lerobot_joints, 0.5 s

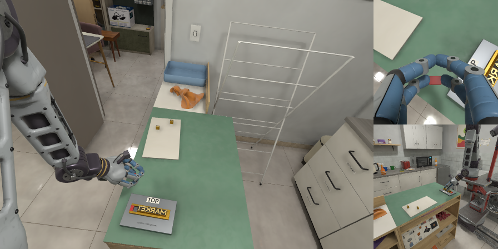R joints -16 35 142 70 -41 91, 658 -40 113, 42 -52 -74, -82 -57 -6, 0, tips 18 -5 145, 18 6 145, -18 14 146, -18 -16 146. Torso joints 505. Base. Camera 298 -204 730, 74 0 -68, 9 -99 10
{"j1.pos": -15.8, "j2.pos": 34.5, "j3.pos": 142.2, "j4.pos": 70.3, "j5.pos": -41.1, "j6.pos": 90.6, "grip.pos": 0, "thumb_x.pos": 18.4, "thumb_y.pos": -5.0, "thumb_z.pos": 145.3, "index_x.pos": 18.4, "index_y.pos": 5.7, "index_z.pos": 145.5, "middle_x.pos": -18.4, "middle_y.pos": 14.2, "middle_z.pos": 145.9, "ring_x.pos": -18.4, "ring_y.pos": -16.3, "ring_z.pos": 146.0, "t1.pos": 504.9, "forward.pos": 0.0, "left.pos": 0.0, "turn_left.pos": 0.0}

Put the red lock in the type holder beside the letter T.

{"j1.pos": -17.8, "j2.pos": 36.9, "j3.pos": 140.2, "j4.pos": 104.5, "j5.pos": -41.9, "j6.pos": 89.4, "grip.pos": 0, "thumb_x.pos": 18.4, "thumb_y.pos": 5.8, "thumb_z.pos": 139.6, "index_x.pos": 18.4, "index_y.pos": -11.1, "index_z.pos": 136.7, "middle_x.pos": -18.4, "middle_y.pos": -4.2, "middle_z.pos": 138.0, "ring_x.pos": -18.4, "ring_y.pos": 2.3, "ring_z.pos": 138.1, "t1.pos": 504.9, "forward.pos": 0.0, "left.pos": 0.1, "turn_left.pos": 0.0}
